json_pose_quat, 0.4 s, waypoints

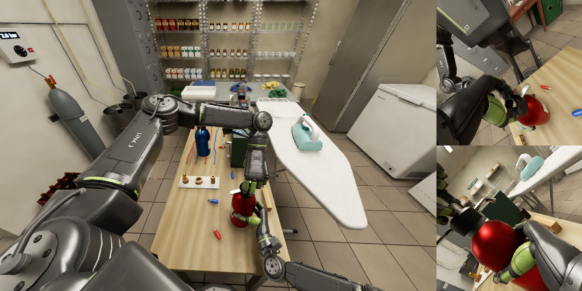R 424 112 113, 22 97 -9, 98 -22 0, 90, tips 16 -11 122, 21 94 127, 5 93 126, -12 93 122, -27 92 108. L 418 109 255, 2 1 -100, 92 39 2, 34, tips 15 -22 124, 24 -72 125, 6 -71 125, -10 -41 65, -22 -39 59. Base. Head 30 39. Camera 98 44 691, 67 39 -63, 50 -87 0
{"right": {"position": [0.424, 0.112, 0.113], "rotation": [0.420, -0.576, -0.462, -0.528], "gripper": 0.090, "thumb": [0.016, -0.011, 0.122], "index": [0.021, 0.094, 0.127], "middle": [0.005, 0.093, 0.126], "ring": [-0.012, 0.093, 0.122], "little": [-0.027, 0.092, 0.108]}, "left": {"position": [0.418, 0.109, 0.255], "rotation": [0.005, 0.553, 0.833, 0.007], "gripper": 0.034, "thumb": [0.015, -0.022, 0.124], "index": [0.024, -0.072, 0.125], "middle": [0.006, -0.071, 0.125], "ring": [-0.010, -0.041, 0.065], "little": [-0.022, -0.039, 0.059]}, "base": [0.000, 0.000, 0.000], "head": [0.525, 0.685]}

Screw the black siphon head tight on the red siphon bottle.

{"right": {"position": [0.424, 0.112, 0.112], "rotation": [0.422, -0.576, -0.461, -0.527], "gripper": 0.075, "thumb": [0.012, 0.007, 0.124], "index": [0.021, 0.083, 0.128], "middle": [0.005, 0.079, 0.125], "ring": [-0.012, 0.088, 0.123], "little": [-0.027, 0.088, 0.109]}, "left": {"position": [0.417, 0.109, 0.255], "rotation": [0.005, 0.173, 0.985, 0.003], "little": [-0.021, -0.039, 0.059]}, "head": [0.525, 0.686]}
